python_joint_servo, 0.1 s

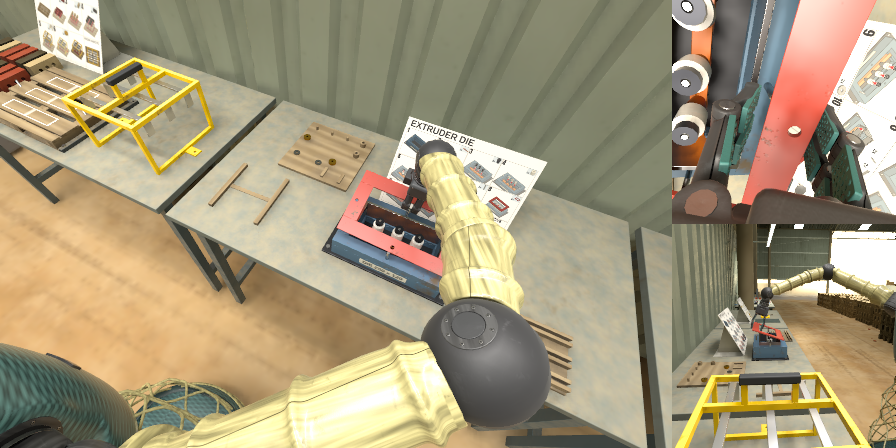R joints 129 50 31 81 -63 -52 -69, 889 -533 170, 31 2 -95, 95 -12 30, 53. Torso joints 649. Base. Camera 252 -479 863, 55 15 -82, 34 -94 5
arm.servo_j([2.255, 0.864, 0.534, 1.411, -1.106, -0.900, -1.203])
arm.gripper.move(0.053)
torso.move(0.649)
base.move(0.000, 0.000, 0.000)

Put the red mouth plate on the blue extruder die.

arm.servo_j([2.222, 0.843, 0.536, 1.373, -1.055, -0.980, -1.238])
arm.gripper.move(0.013)
